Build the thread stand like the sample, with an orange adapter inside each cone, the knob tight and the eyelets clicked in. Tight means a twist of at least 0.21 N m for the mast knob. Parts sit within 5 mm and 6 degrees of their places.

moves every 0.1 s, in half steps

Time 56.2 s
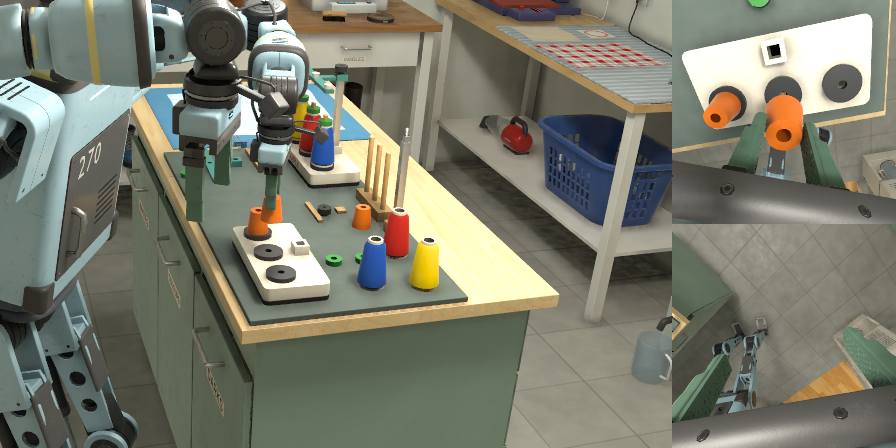C526 R467633536501600499482499402110e392589527 L484699682500600500490500401034e474632758

L499528501
L499548501
L499560501
L500560500
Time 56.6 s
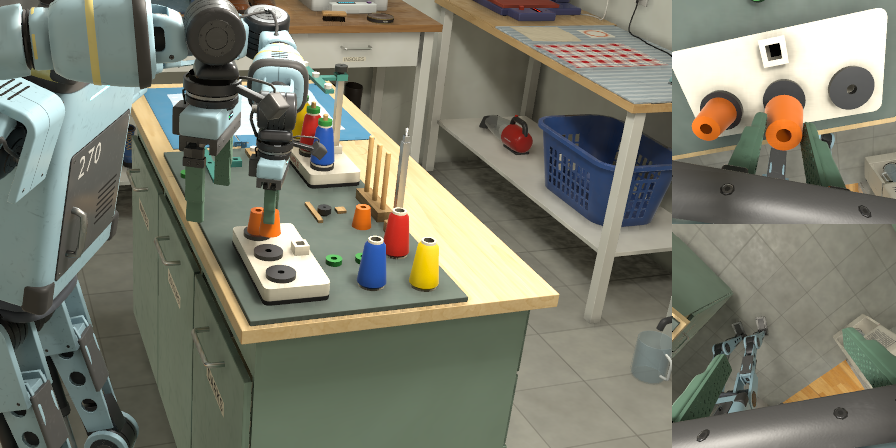C526 R467633536501600499482499402110e392589527 L484707683500600500490500401034e474637758

L499550499
L499534499e503510494
L500520500500500500517
hold
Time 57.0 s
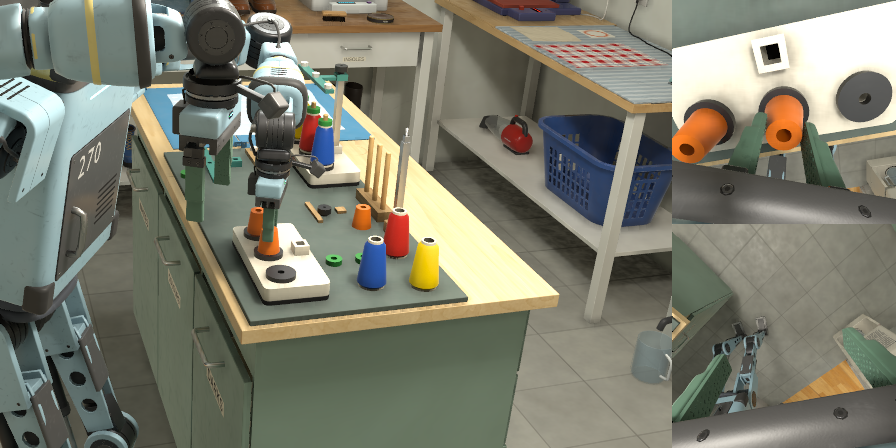C526 R467632536501600499482499402110e392589527 L484716683500600500490500401034e475640756

hold
L500500500
hold
hold
L500482500
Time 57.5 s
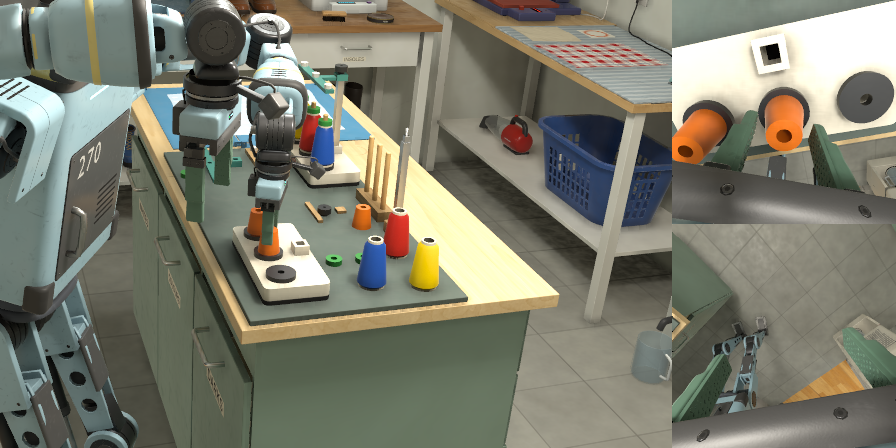C526 R467633536501600499482499402110e392589527 L484717683500600500490500401051e475640756

L503462503
L517454520
L533458541
L550466561
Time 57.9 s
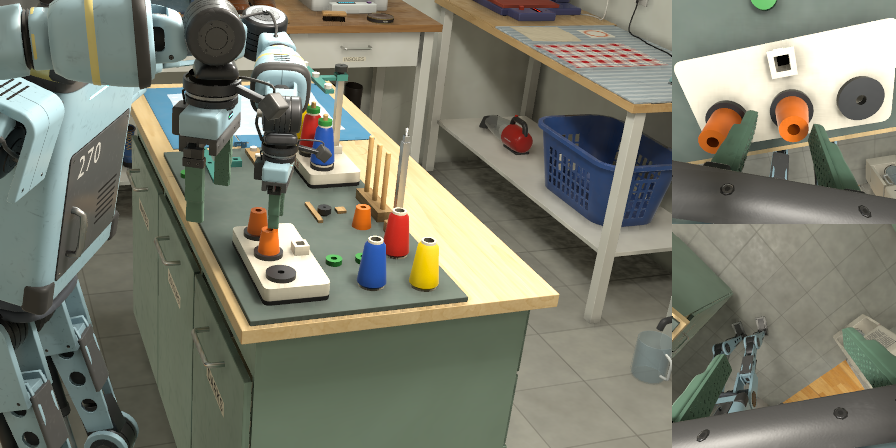C526 R467633535501600499482499402110e392589527 L486709685500600500490500401051e472637761

L560476576500500500503
L566482582
L566486582e471492536
L568486582
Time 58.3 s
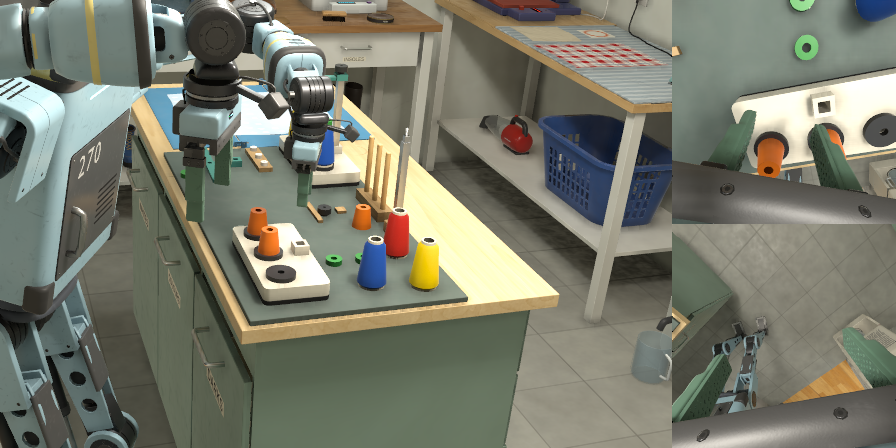C526 R467633536501600499482499402110e392589527 L501704704500600499490499401054e465635770

L567486580
L567486583
L566488582
L566490582
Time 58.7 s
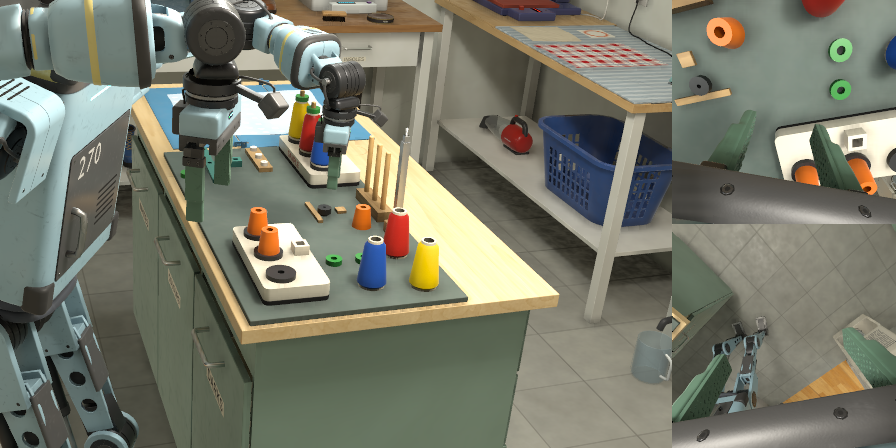C526 R467633536501600499482499402110e392589527 L516701721500600499490499401054e461635775

L567494580
L563516576
L554540568e513510487
L537566548
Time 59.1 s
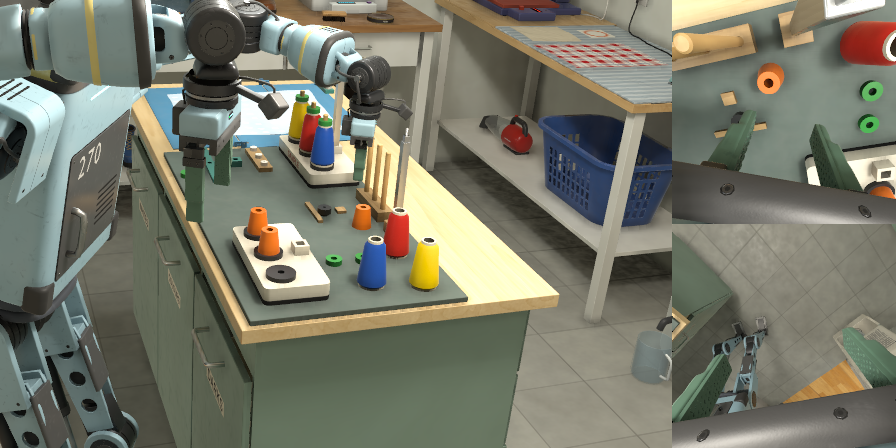C526 R467633536501600499482499402110e392589527 L528702736500600499490499401054e462637773

L524574527
L509564511
L503538503
L500518500
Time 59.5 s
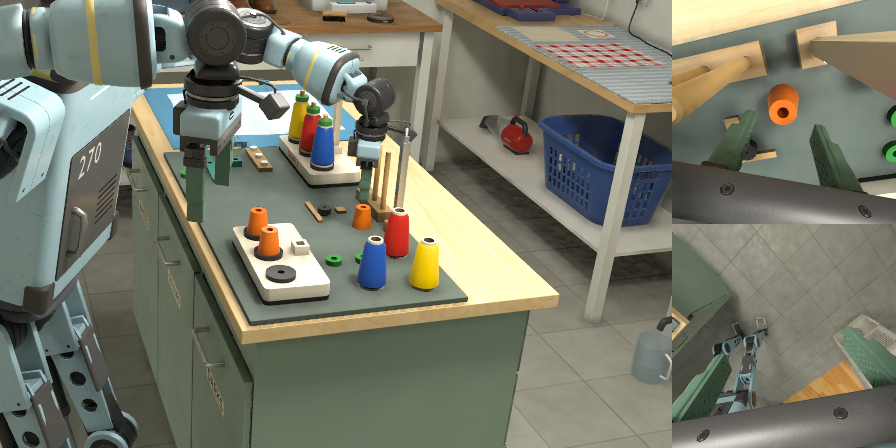C526 R467633536501600499482499402110e392589527 L533716741500600499490499401054e464642771

hold
hold
L500512500
L500524500
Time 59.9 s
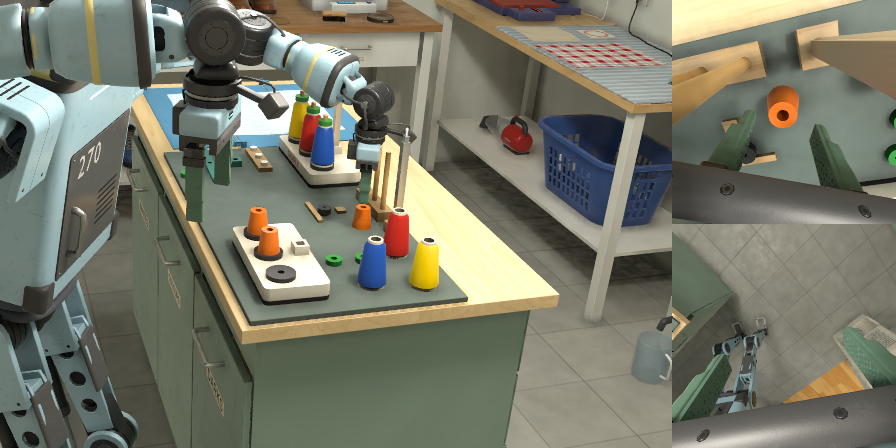C526 R467633536501600499482499402110e392589527 L533717741500600499490499401054e465643771

L500538500
L500542500
L499534501
L500520500500502500460
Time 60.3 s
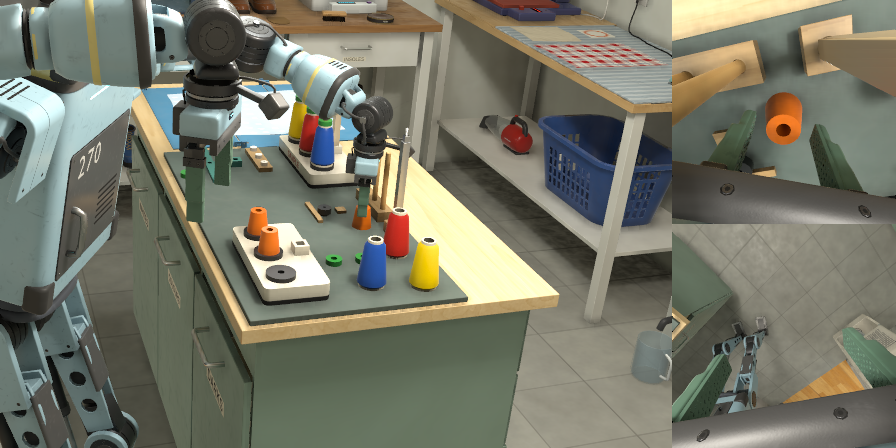C526 R467633536501600499482499402110e392589527 L533726741500600499490499401054e466646770

L500510500500502500460
L500506500500500500460
L500502500500500500465
hold
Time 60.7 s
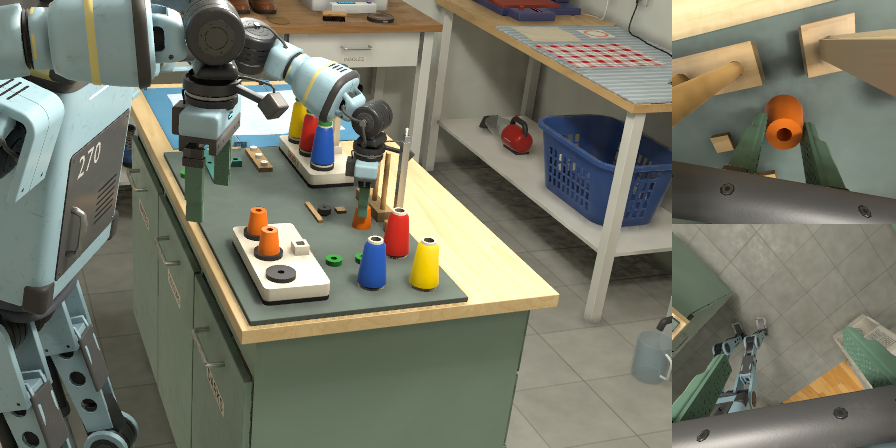C526 R467633536501600499482499402110e392589527 L533727741500600499489499401034e466647769

hold
L500480500
L500456500
L501422499
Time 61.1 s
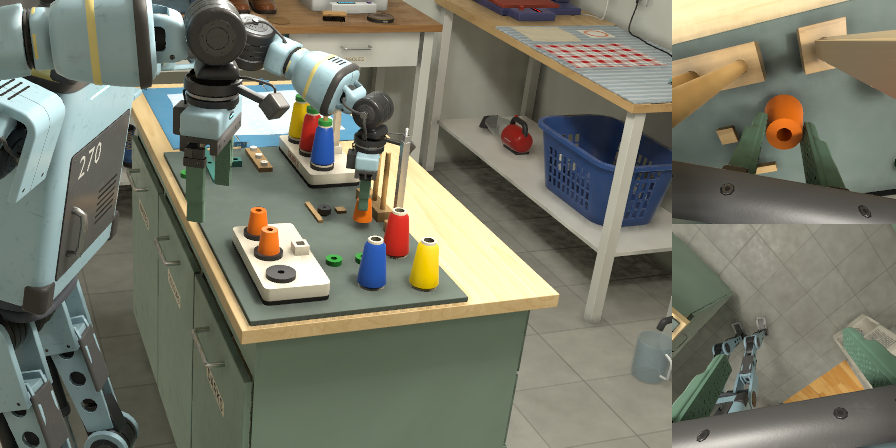C526 R467633536501600499482499402110e392589527 L533721741500600499489499401034e465645770

L500402497
L491398483500502500500e494456509
L480412463501508501500
L469440438501514501500
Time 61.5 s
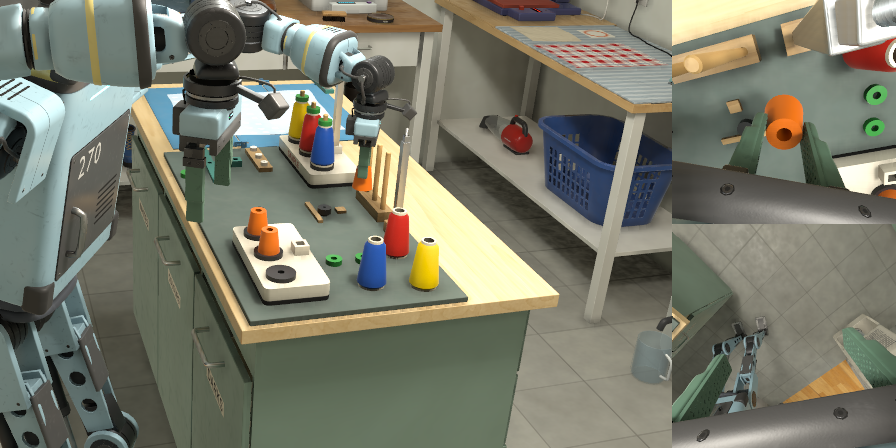C526 R467633536501600499482499402110e392589527 L530701736501600500485500401034e463636773

L459464414499518501500
L451484401499522501500
L450494400500526500500
L450500403500532500500e521490476
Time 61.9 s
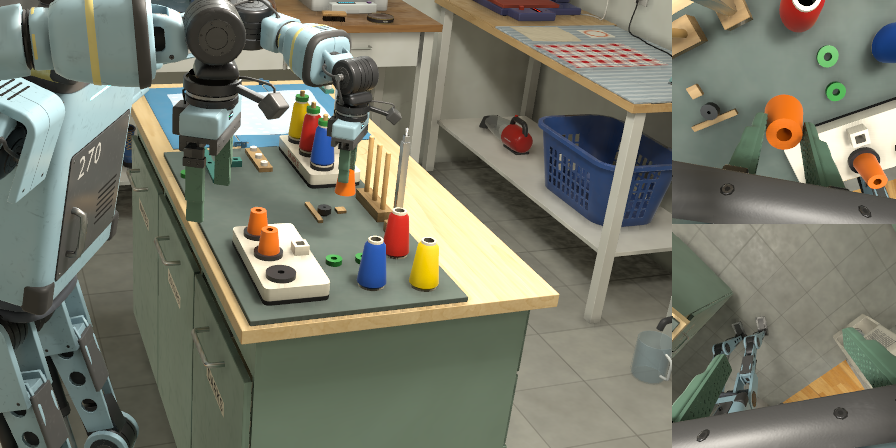C526 R467633536501600499482499402110e392589527 L519698715500600500467500406034e465634770

L450500403499536501500e524488470
L450498403499536501500
L453496403499536499500
L450500403500536500500
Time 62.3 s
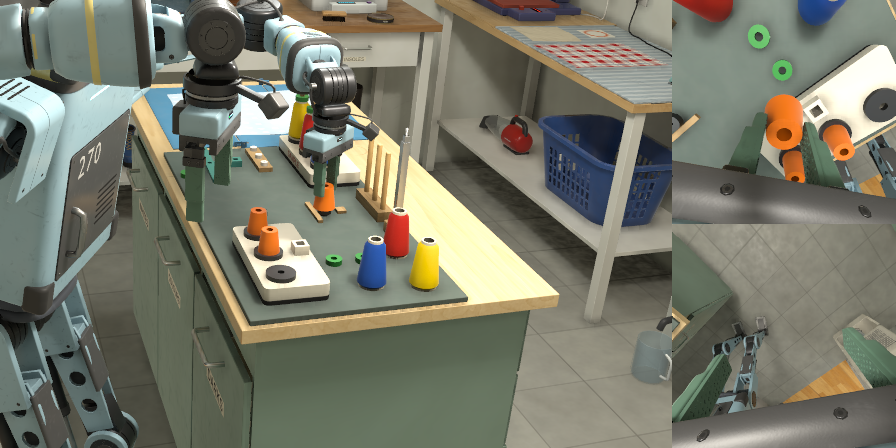C526 R467633536501600499482499402110e392589527 L509697697501600500446500416034e471632763

L449498401499534501500
L450498400499530501500e535490439
L451498401499526501500e535490431
L453500406500520500500e531494429
